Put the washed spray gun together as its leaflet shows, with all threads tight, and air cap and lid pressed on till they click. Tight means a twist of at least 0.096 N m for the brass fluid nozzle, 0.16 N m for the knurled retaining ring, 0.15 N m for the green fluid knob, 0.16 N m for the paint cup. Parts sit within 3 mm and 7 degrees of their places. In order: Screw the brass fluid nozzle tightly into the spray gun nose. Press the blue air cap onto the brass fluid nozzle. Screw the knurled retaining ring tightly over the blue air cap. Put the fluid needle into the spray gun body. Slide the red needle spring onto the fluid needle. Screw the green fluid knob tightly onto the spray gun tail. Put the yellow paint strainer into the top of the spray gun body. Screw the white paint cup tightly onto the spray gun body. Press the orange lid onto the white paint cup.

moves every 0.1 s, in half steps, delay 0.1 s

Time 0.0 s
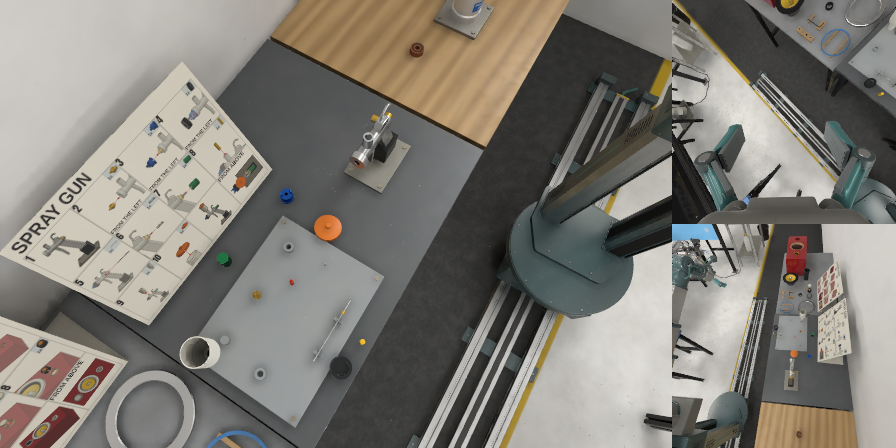C572 R551598191459583461473529592096e591562228

hold
B502500498
B507500494
B515500487
B523499480
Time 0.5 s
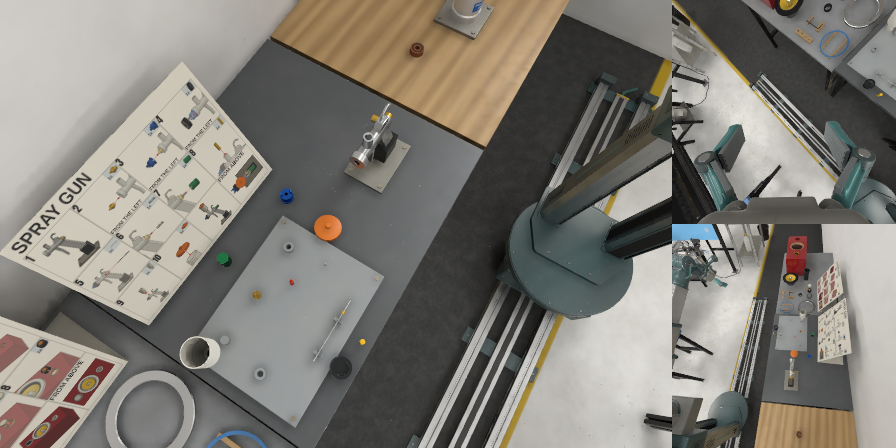C572 R548598191458582462475530592096e588562228

B530500474
B537501468
B544501462
B550503457
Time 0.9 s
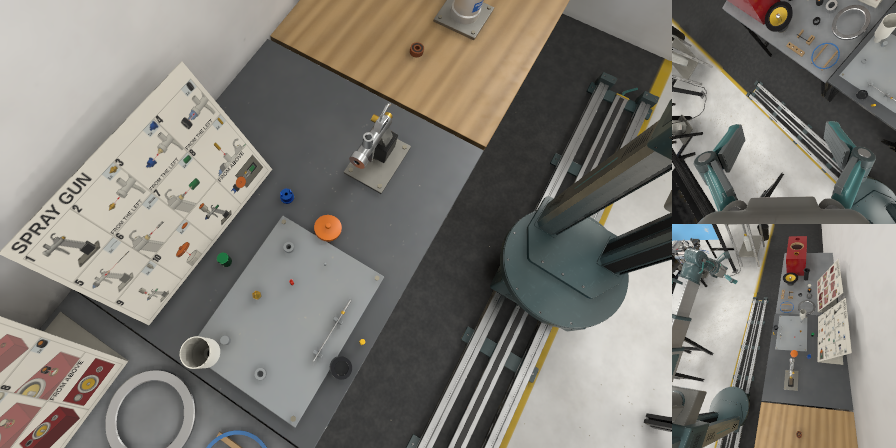C572 R523598193454582467485530594096e570562226

B556505453
B561507449
B564510446
B567514444
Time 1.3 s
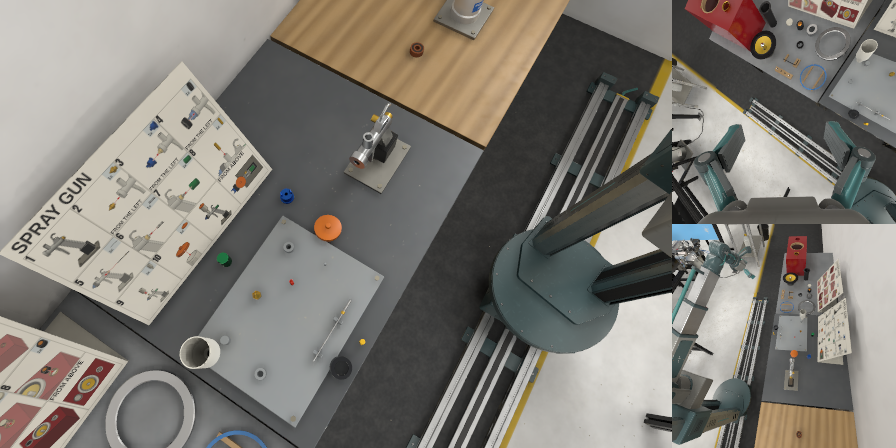C572 R496598197450583473497530595096e544562223

B569517442
B569520441
B568523441
B567525442
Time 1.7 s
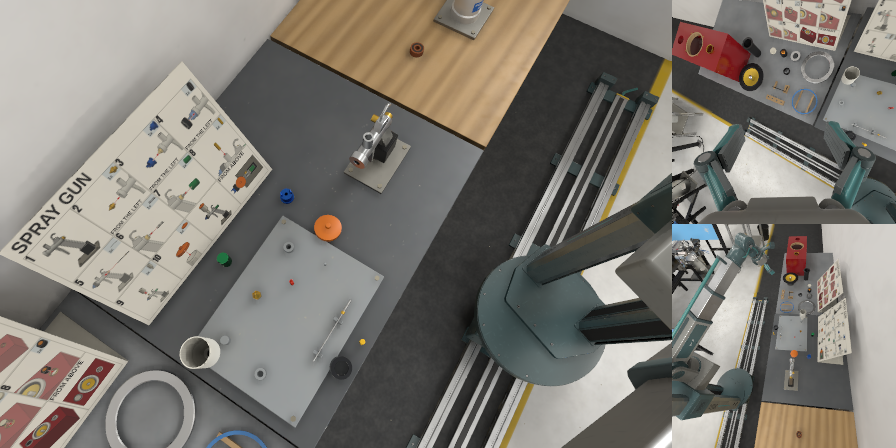C572 R465598204447583482514530595096e517562222

B564528443
B560530445
B555530448
B550529452
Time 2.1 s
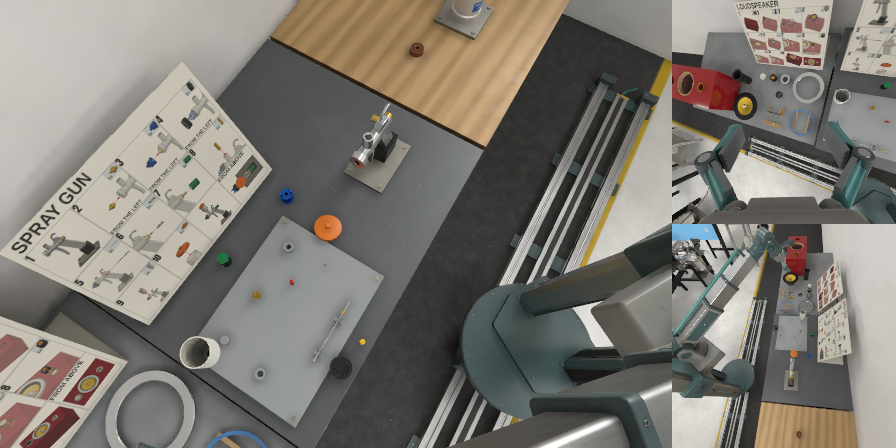C572 R441598213444583491529530591096e495562222

B544528456
B538527461
B532524466
B526520471
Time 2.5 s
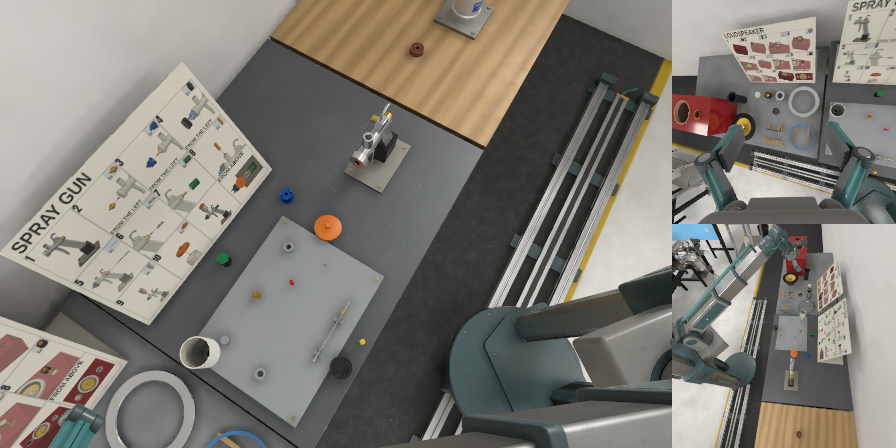C572 R427598221444583498540529587096e482562223

B519516478
B513512484
B508507491
hold
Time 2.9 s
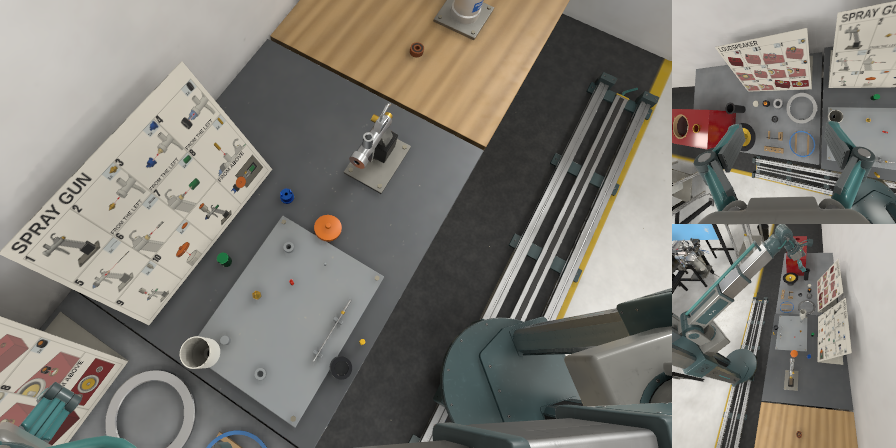C572 R423598224444583501544529585096e477562224

hold
hold
hold
hold
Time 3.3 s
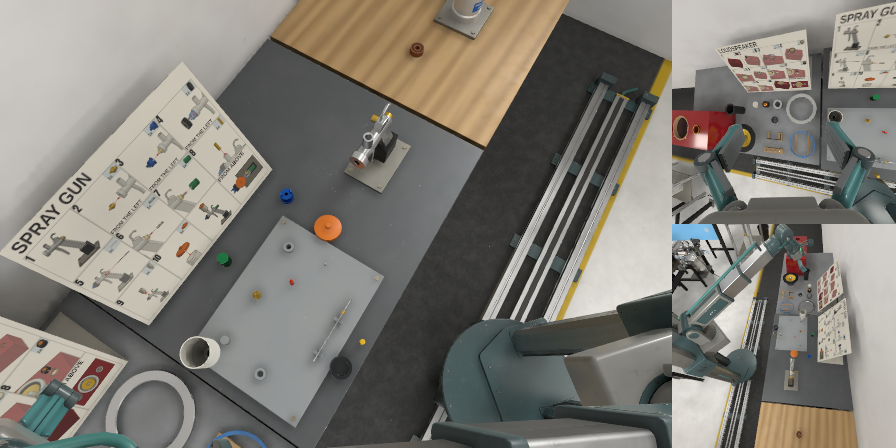C572 R423598225444583501544529585096e477562224

R503506505499504494496
R509516511496510487487
R515536526493518481500
R521556541489526474480
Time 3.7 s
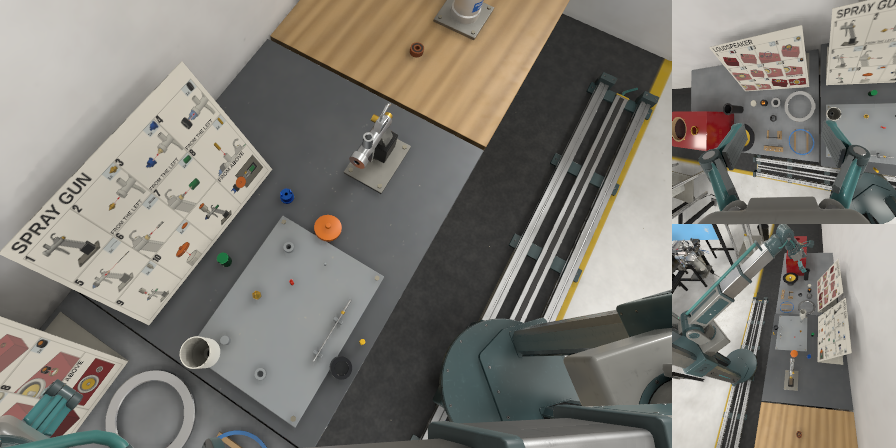C572 R424602227450587502552528581081e476562225

R532580559489530474500
R538596572489532474481
R544610579490530483500
R543618581491530489480
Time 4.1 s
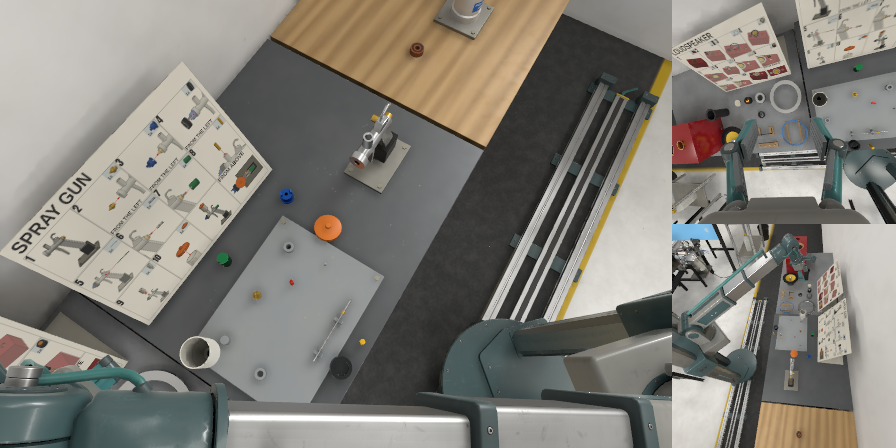C572 R430616238462592504568525569059e474573233

R543622581493526493500
R541622580493524495482
R540622578494524497500
R540624576494524499490
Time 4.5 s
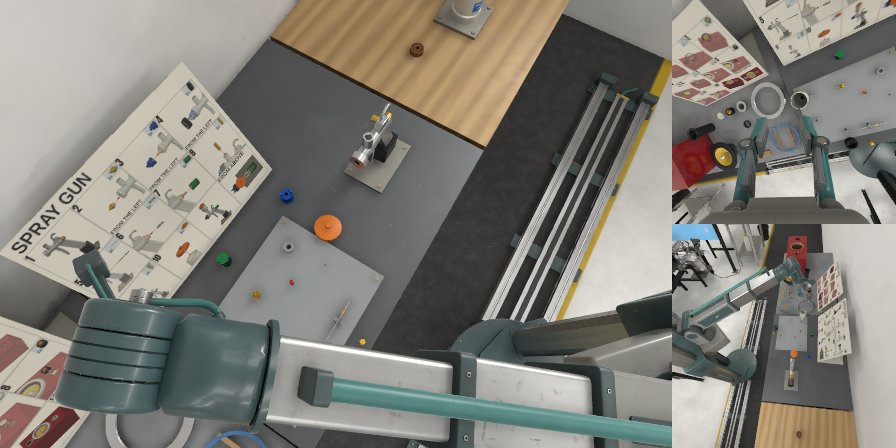C572 R437637252466594505578525557035e480591245

R540626574496524501500
R538628572496522499500
R535632567496522497500
R534634563495522491500
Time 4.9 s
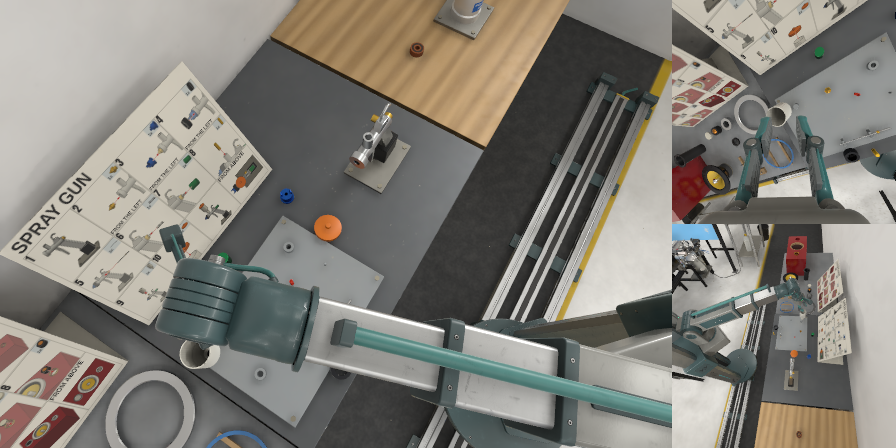C572 R443660264467594507585527544031e486610255

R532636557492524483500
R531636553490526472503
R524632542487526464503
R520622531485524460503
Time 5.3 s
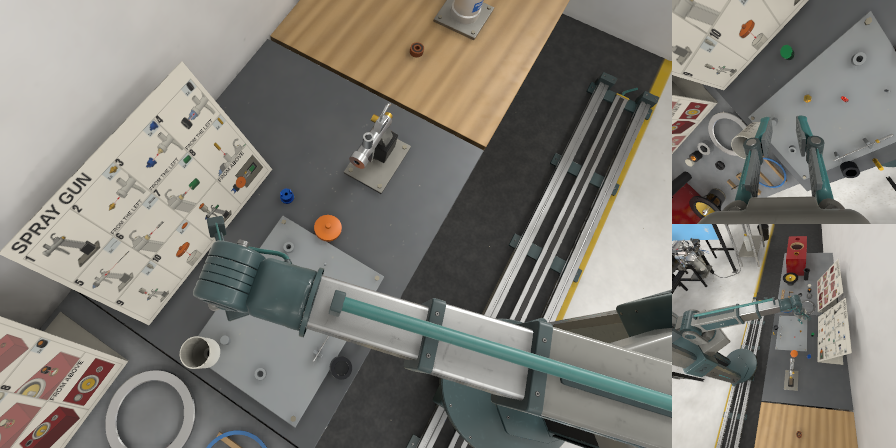C572 R448684274481598505594517530031e483628263

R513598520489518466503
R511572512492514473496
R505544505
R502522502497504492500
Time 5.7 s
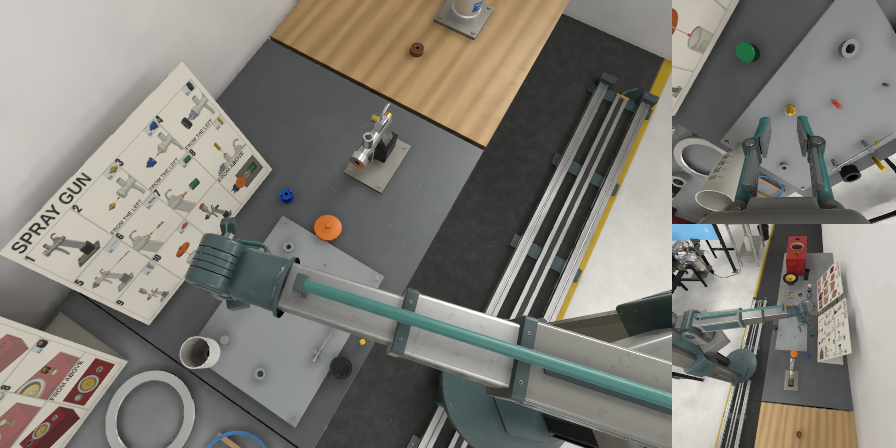C572 R450698276499600501598501520030e475640268

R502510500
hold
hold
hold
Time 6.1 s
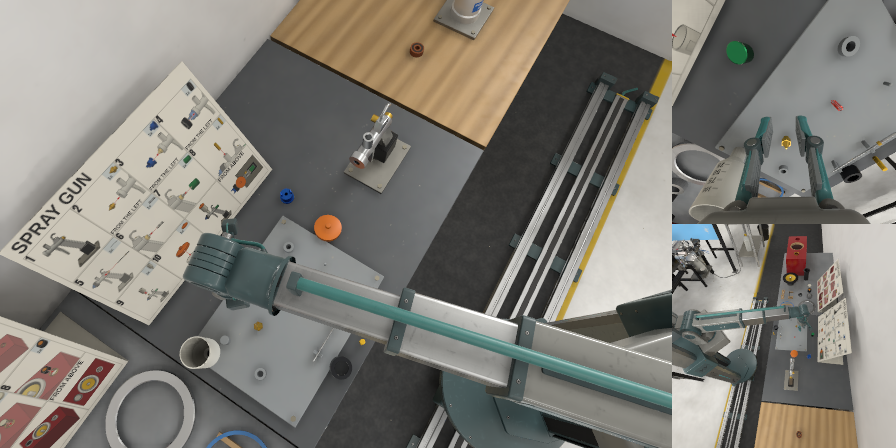C572 R451699276500600500598500519030e474641269

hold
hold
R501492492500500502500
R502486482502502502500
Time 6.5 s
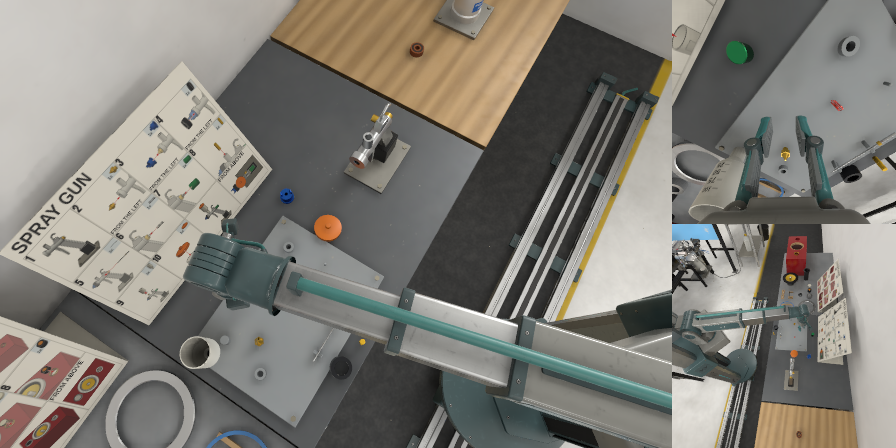C572 R451699276500600500598500520030e474641269

R507484463501504504500
R511486447
R515494435500504502500
R515504435500504498500
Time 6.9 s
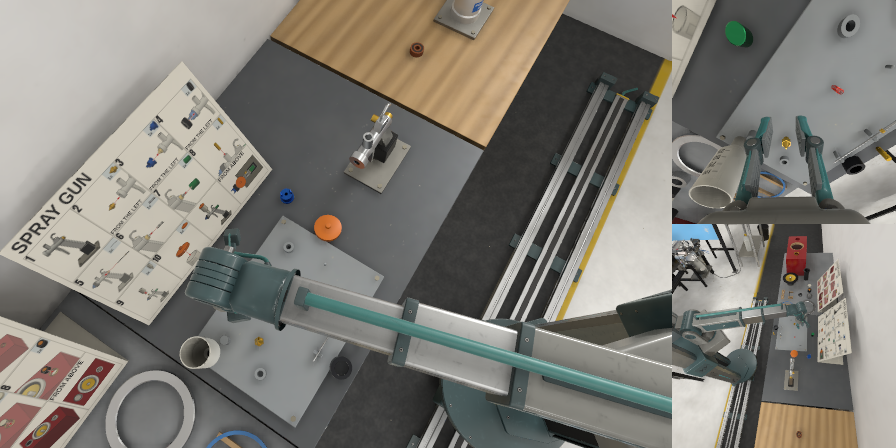C572 R452697268498600501598502518030e478639261

R511514449
R507518465499504496500
R504516482
R501512492
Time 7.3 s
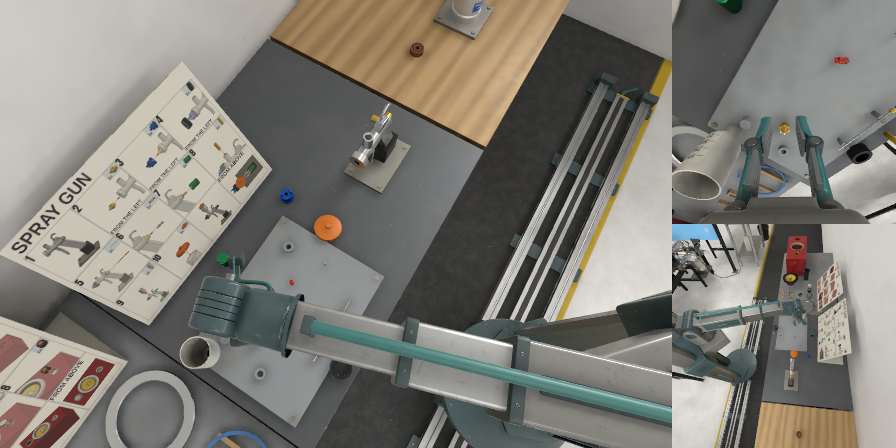C572 R454699261500600500599500515030e478641255

hold
hold
R500500500
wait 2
R501494492
R502488484
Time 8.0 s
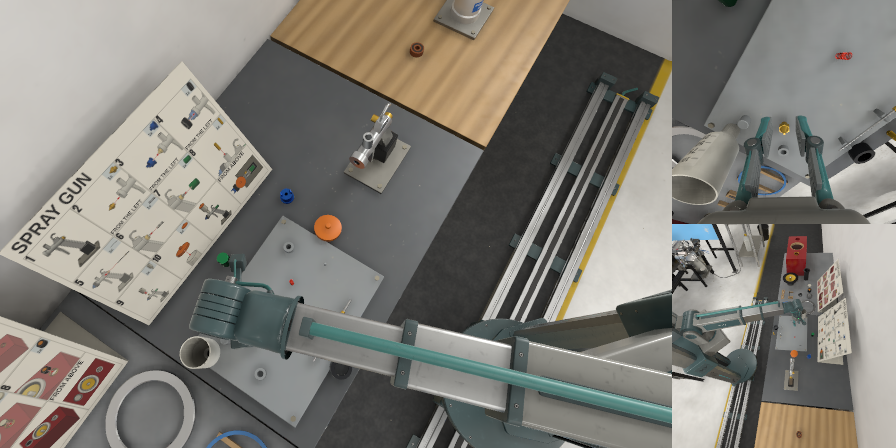C572 R454700261500600500599500515030e478641255

R504486474
R504490468500502502500
R504500468
R504508472500502500500
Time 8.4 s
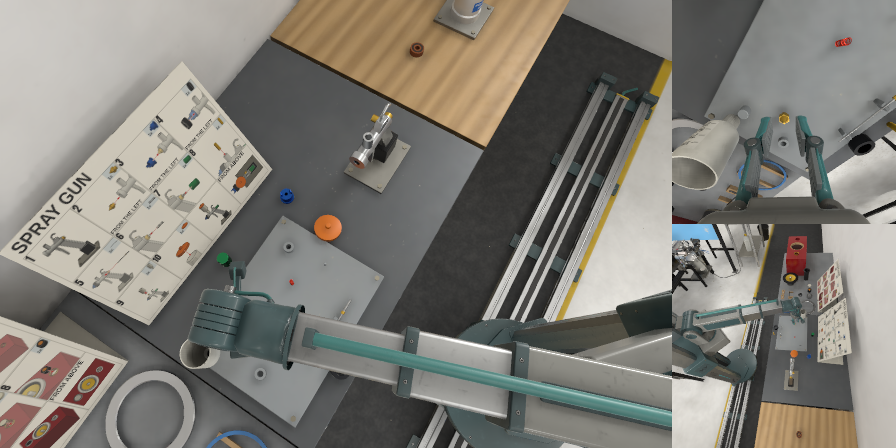C572 R455698256499600500599501514030e480640251

R502512482
R501512492
hold
hold
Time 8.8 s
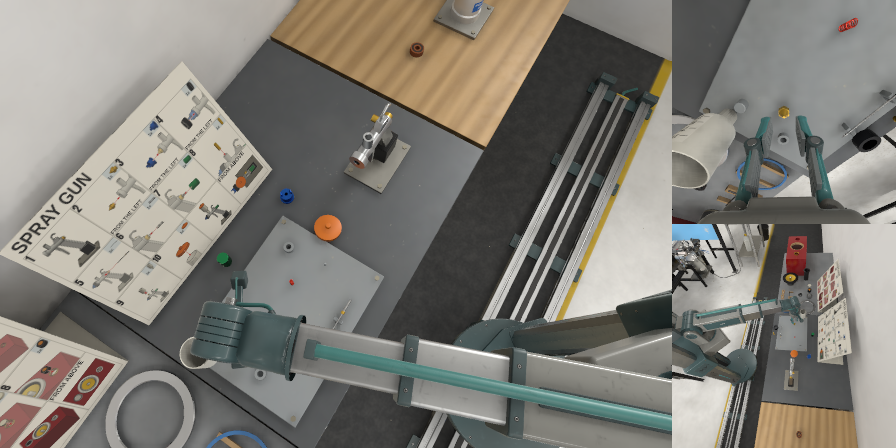C572 R455700254500600500599500514030e480641249

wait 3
R498504500
R498510500
R498520498
R500528498
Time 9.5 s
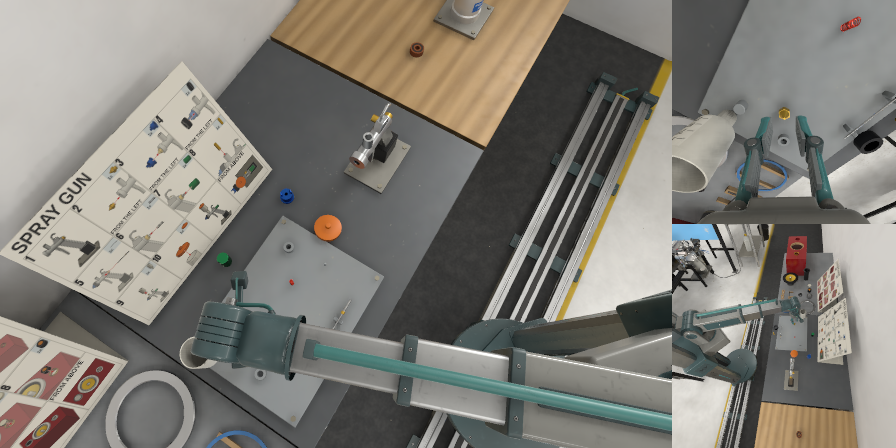C572 R455702254500600500599500514030e479643249

R500532500
R500534500
R500530500
R500524500
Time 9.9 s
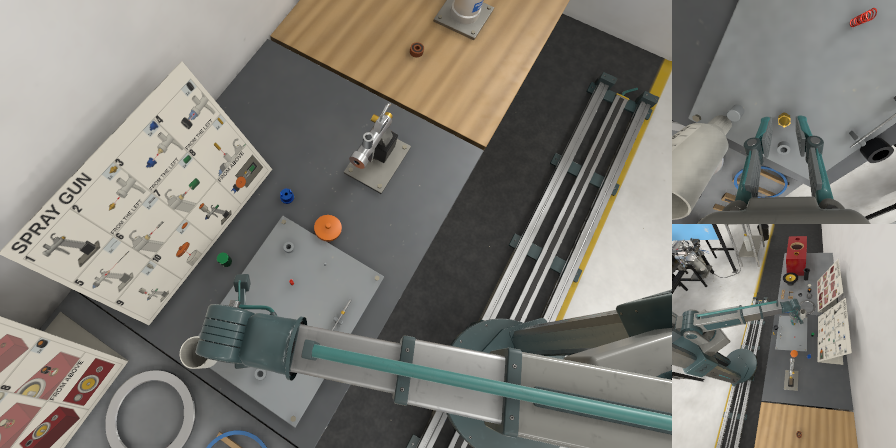C572 R455707253500600500599500514030e479647249

R500514500
hold
R500502500
R500502500500500500470
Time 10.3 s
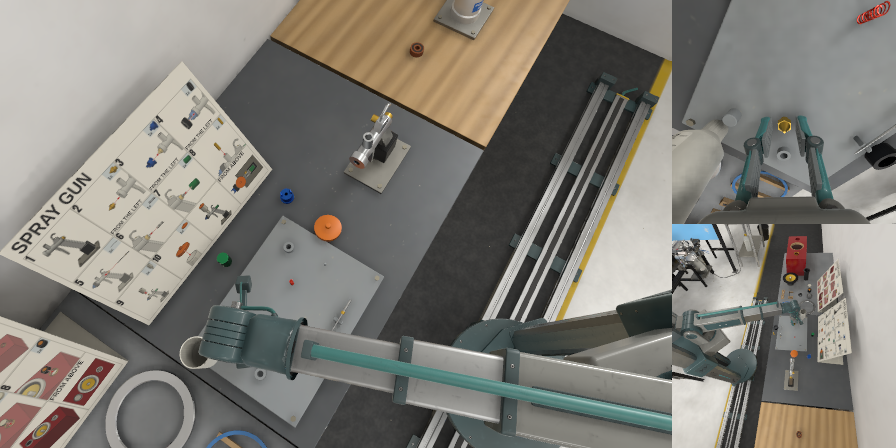C572 R455709253500600500599500514030e479649249

hold
hold
hold
hold
hold
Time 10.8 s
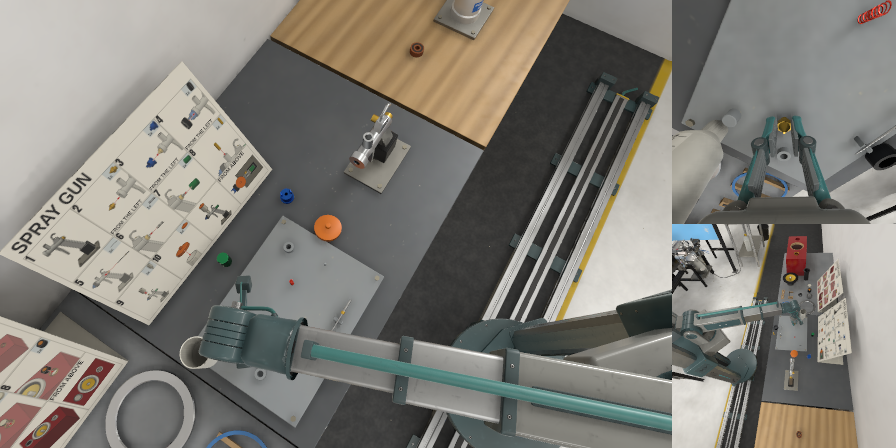C572 R455709253500600500599500514016e479649249

hold
hold
R500492500
R500482502502498500500
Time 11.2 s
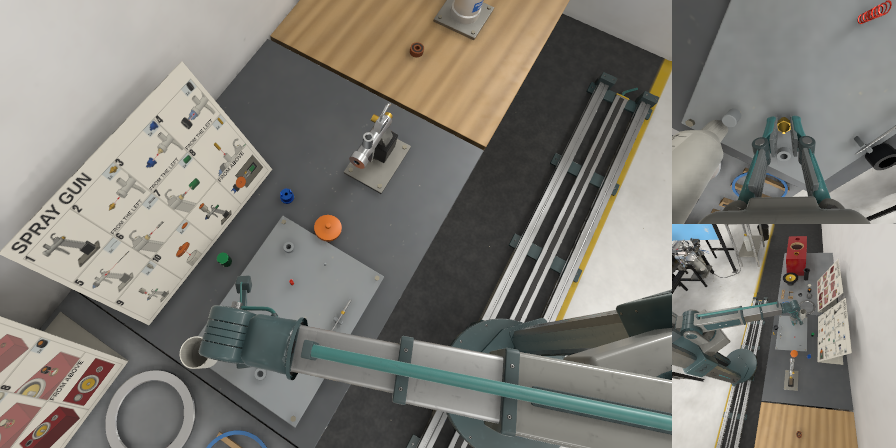C572 R455709253500600500599500514016e479649249

R503466506508492501500
R508452513516486502500
R516438529524474503500
R526430544532464502500
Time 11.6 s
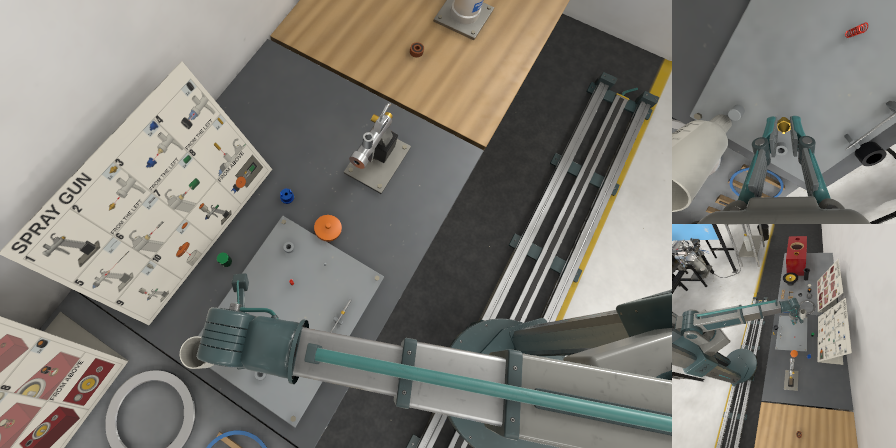C572 R456702256498600508598500521016e481643247

R538430564538458491500
R548434579543458478500
R553444586548466460500
R554452588552476445500
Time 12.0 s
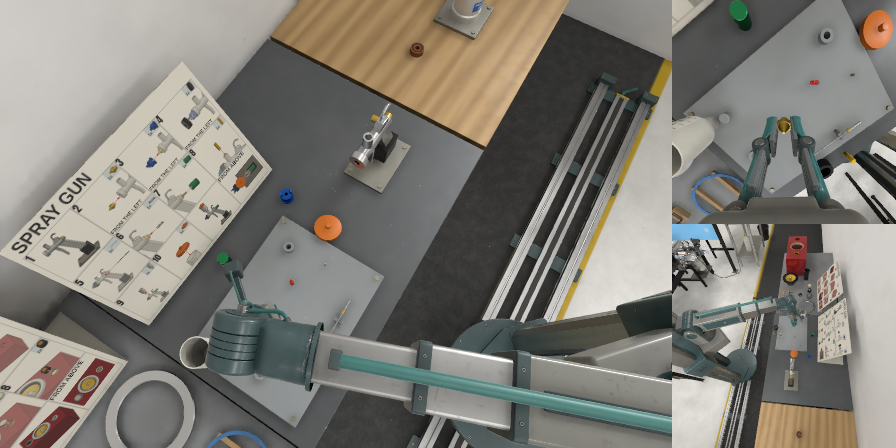C572 R463690268503595531589483543016e486635246

R554460588553484437500
R556464591554490433500
R561464599554490433500
R567462610552488432500
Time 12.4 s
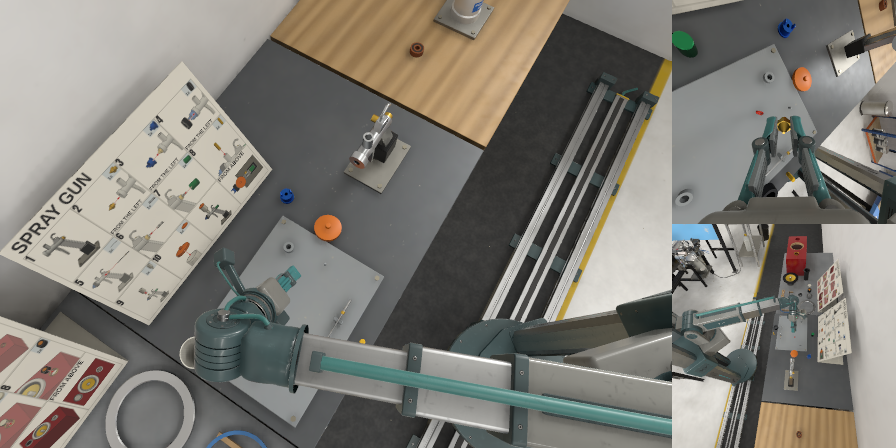C572 R473683284532574560570439537016e480640246

R574464621550486432500
R579466628546484432500
R579470626544486431500
R572474619542488431500
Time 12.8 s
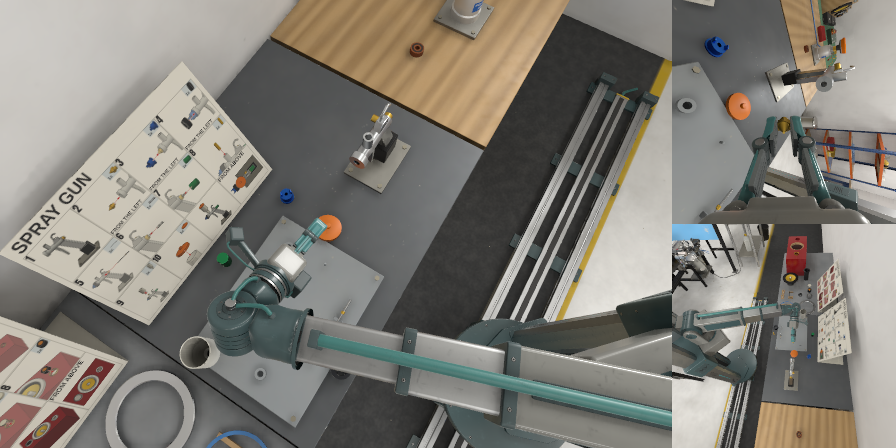C572 R486677306548538579536409521016e483652255

R561480601539492439500
R549486582531494448500
R535492555521498465500
R522498533513498478500
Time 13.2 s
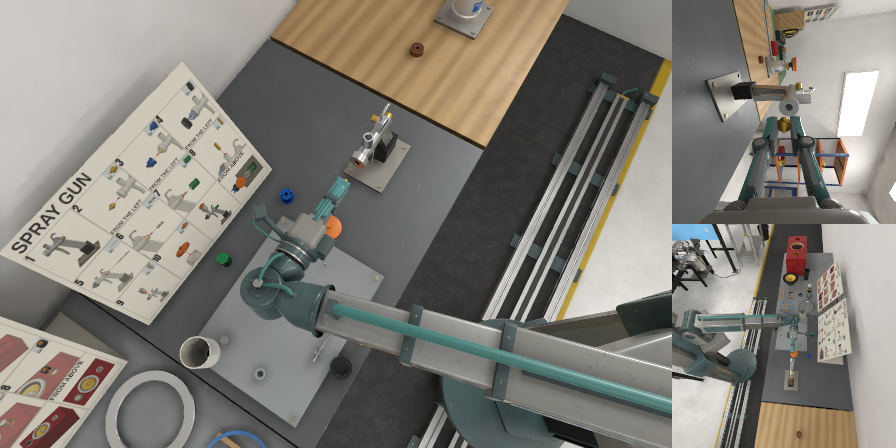C572 R496674321552505585505400503016e489665265

R510500517
hold
R502500502
hold
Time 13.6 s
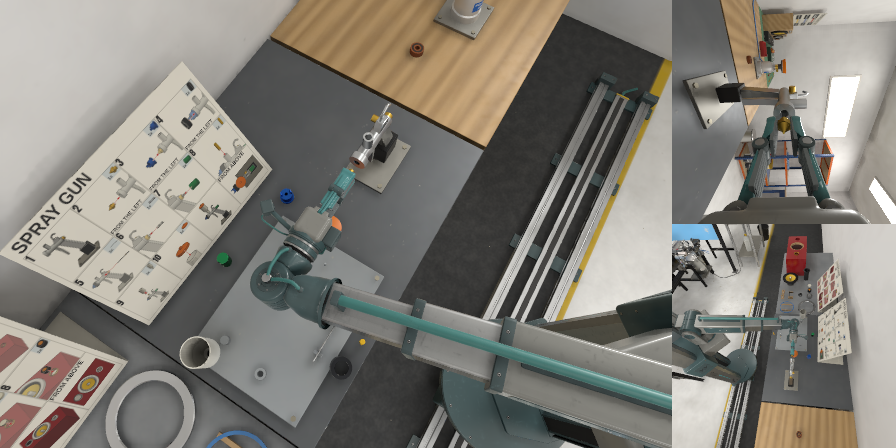C572 R497674323552500586500400500016e490668267

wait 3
R500500502
R501500504500502500500
R503500506
R505500509
R507500509
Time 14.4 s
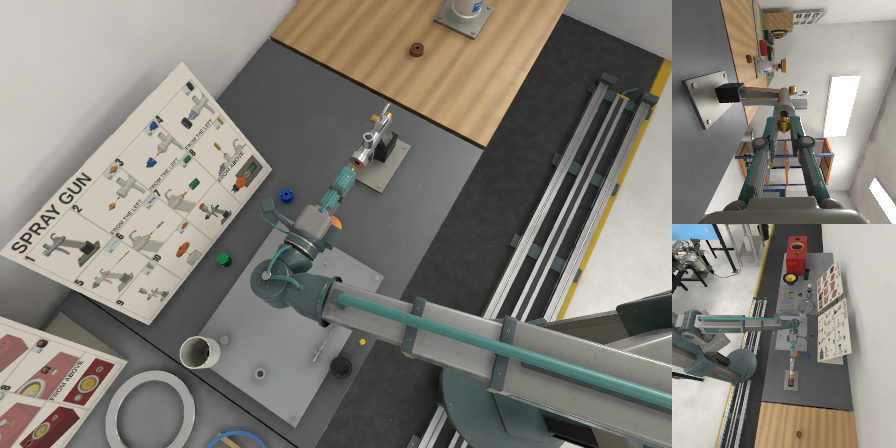C572 R497674324552500585500400500016e490668268

R507500511
R507500511
R507500511500502500500
R507500511
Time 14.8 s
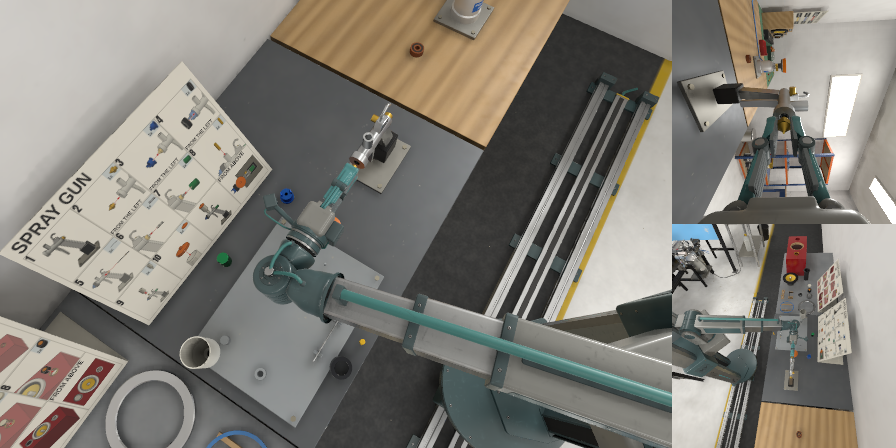C572 R499674326553500585500400500016e491668269

R507500509
R505500507
R503500505
R501500504
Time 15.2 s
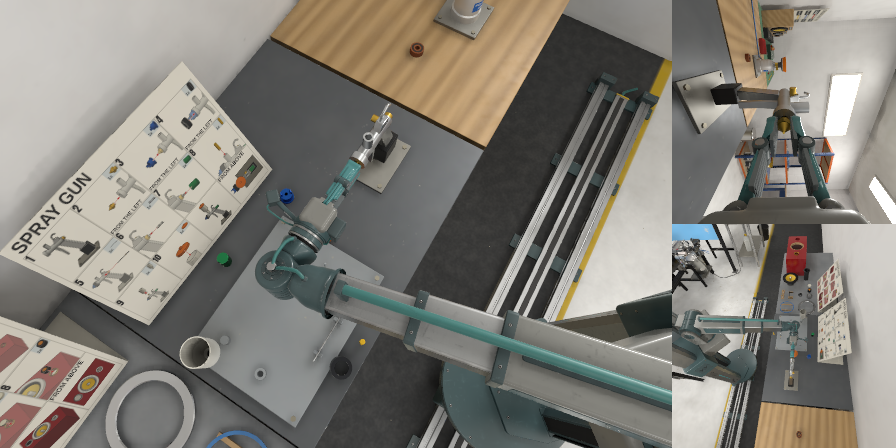C572 R499674327553500585500400500016e492668271

R501500504
R503500505
hold
R503500505
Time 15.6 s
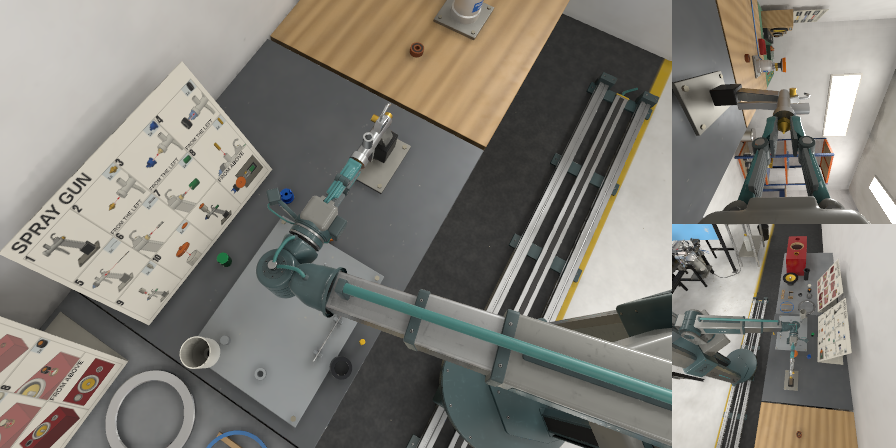C572 R500674328553500585500400500016e492668271

hold
R503500505
hold
R503500505
R500500500
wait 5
R504500503525500538500
R503500505550500578500
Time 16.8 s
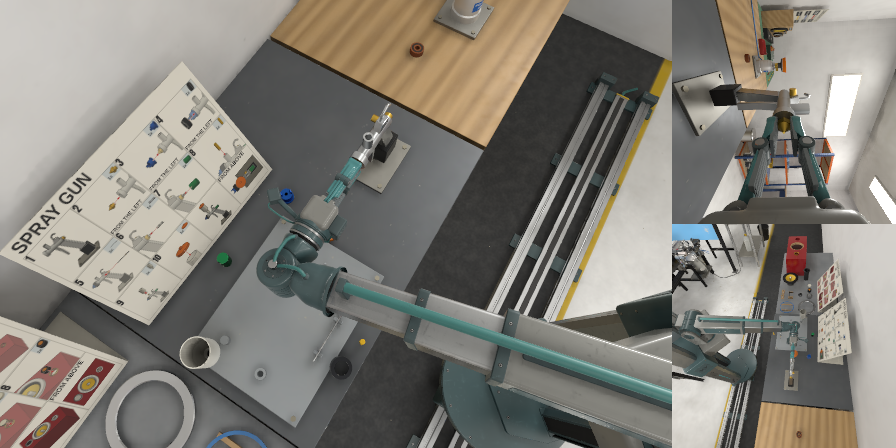C572 R500674328553500585501400499016e492668271

R503500505568500606500
R503500505573500615500
R503500505575500617500
R503500505575500617500
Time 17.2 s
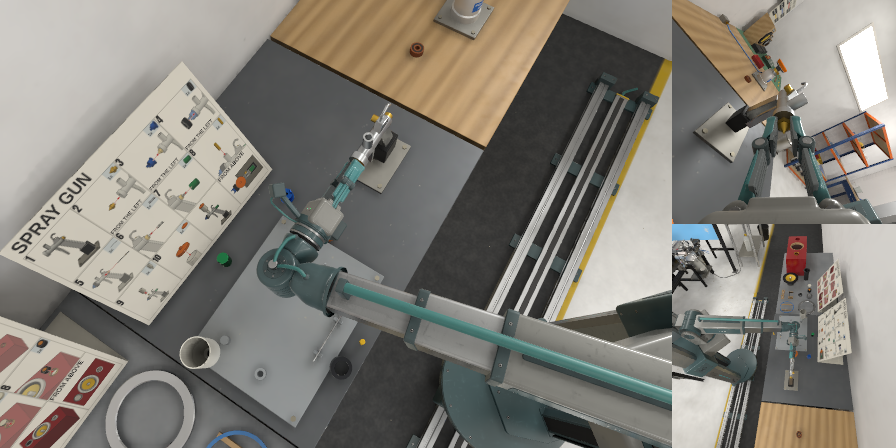C572 R500674328553500585563433461016e492668271

R503500505575502617500
R503500505575502617500
R503500505575500617500
R503500505575500617500
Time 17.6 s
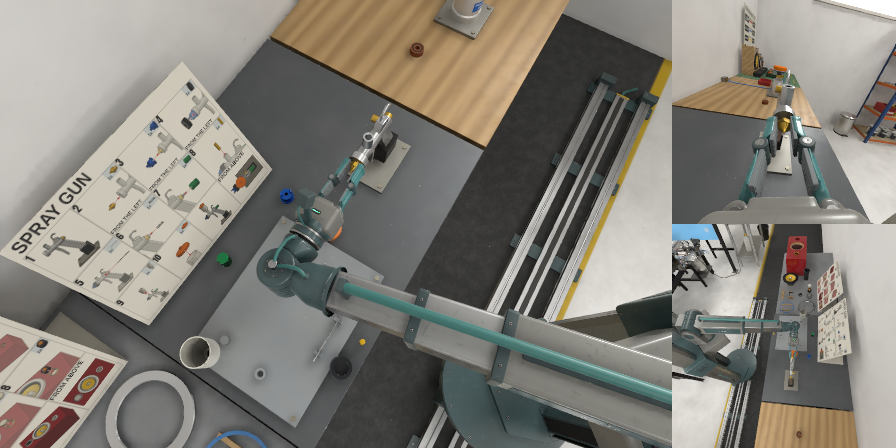C572 R500674328553500585585509447016e492668271

R503500505575500617500
R503500505575500617500
R503500505575500617500
R503500505575500617500
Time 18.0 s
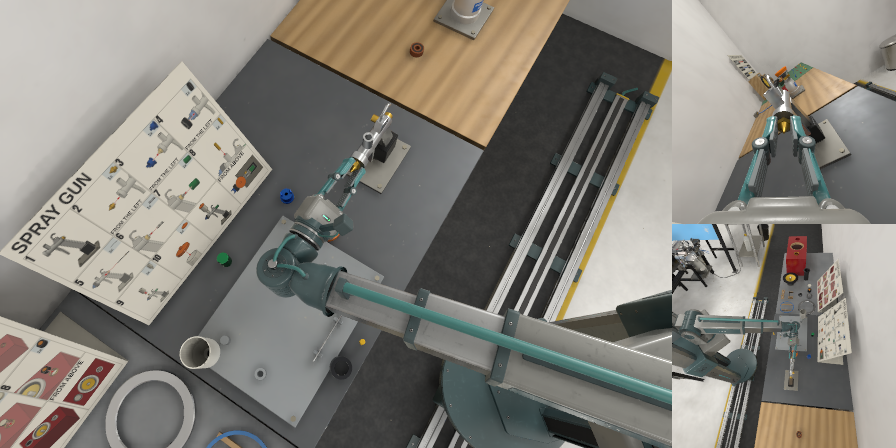C572 R500674328553500585552579468016e492668271

R503500505574500619500
R503500505574500619500
R503500505573500617500
R503500505573500617500
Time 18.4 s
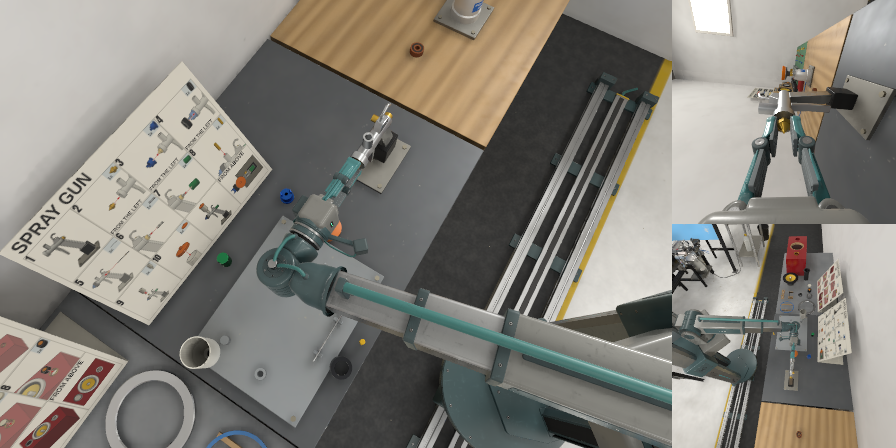C572 R500674328553500585494600504016e492668271

R503500505575500617500
R503500505575500617500
R503500505575500617500
R503500505575500617500
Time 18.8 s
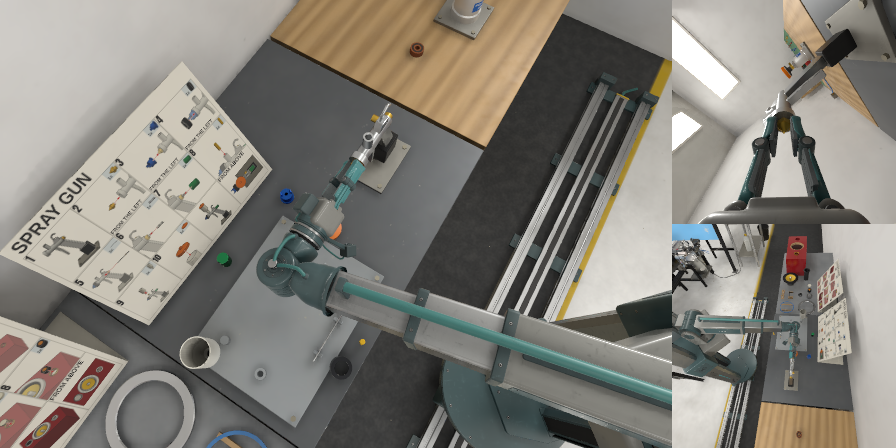C572 R500674328553500585434562541016e492668271

R503500505574500619500
R503500505575500617500
R503500505575500617500
R503500505575500617500
